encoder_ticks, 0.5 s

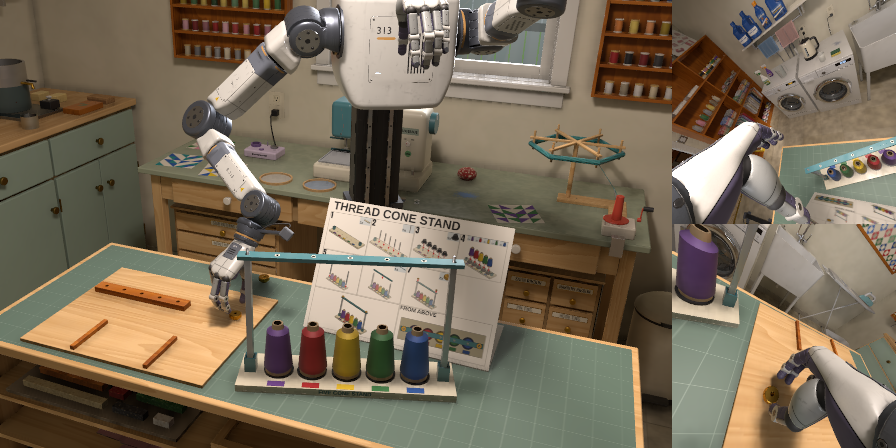R joints -16 47 -21 103 -3 -65 91, 375 -422 52, 0 0 -100, 65 -76 0, 36, tips 15 21 124, 23 73 126, 6 72 125, -10 40 66, -21 39 60. L joints 111 2 -77 78 72 -98 73, 558 -96 635, 0 0 -100, -100 0 0, 96, tips 15 12 123, 21 -106 124, 4 -106 125, -13 -107 122, -28 -104 102. Torso joints 925. Base. Camera 1734 -420 840, -90 15 -40, 16 99 2
1870,2584,1806,3220,2010,1311,3082,36,15,21,124,23,73,126,6,72,125,-10,40,66,-21,39,60,3310,2069,1170,2931,2862,932,2875,96,15,12,123,21,-106,124,4,-106,125,-13,-107,122,-28,-104,102,925,0,0,2048

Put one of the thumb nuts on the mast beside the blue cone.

1875,2573,1801,3200,2000,1324,3083,36,15,21,124,23,73,126,6,73,125,-10,40,66,-21,39,60,3310,2069,1170,2931,2862,932,2875,96,15,12,123,21,-106,124,4,-106,125,-13,-107,122,-28,-104,102,925,0,0,2048
